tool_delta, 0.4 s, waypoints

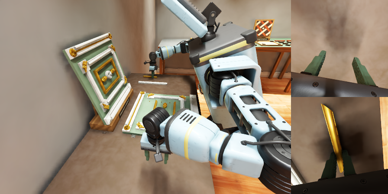R 49 608 1321, 0 100 -1, 27 1 96, 15. L 21 525 345, 0 100 0, -97 0 22, 63. Base. Camera 623, -3 54 84, 100 5 0

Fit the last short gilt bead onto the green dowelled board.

R500500484499500500492 L500500500 B500500500
